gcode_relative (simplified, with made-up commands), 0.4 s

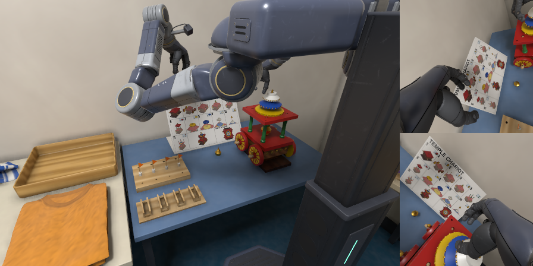R 429 -109 319, 0 -1 -100, 98 19 0, 42, tips 15 18 124, 23 75 125, 6 75 126, -10 41 66, -21 39 59. L 514 220 404, 0 0 -100, -71 71 0, 54, tips 15 -12 125, 24 -81 126, 6 -81 126, -10 -40 66, -22 -39 60. Base. Camera -343 458 625, 82 -30 -49, -35 -94 -2

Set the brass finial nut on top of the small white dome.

T1 G91 G1 X15.2 Y35.7 Z-35.0 A0.1 B-0.2 C-16.1 S42.0
T2 G91 G1 X0.1 Y0.3 Z-0.1 A0.0 B0.0 C0.0 S53.6
